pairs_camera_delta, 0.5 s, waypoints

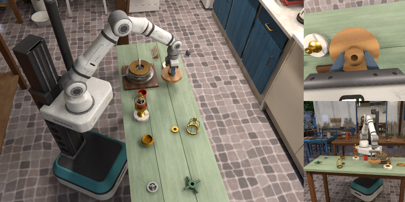R 126 -187 1639, 0 63 77, 13 77 -63, 49. Base. Camera 1239, 1 -64 -77

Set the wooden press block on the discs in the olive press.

position x=-78 y=-77 z=-104 rotation rx=+0.1 ry=-0.2 rz=+0.1 grip=-10
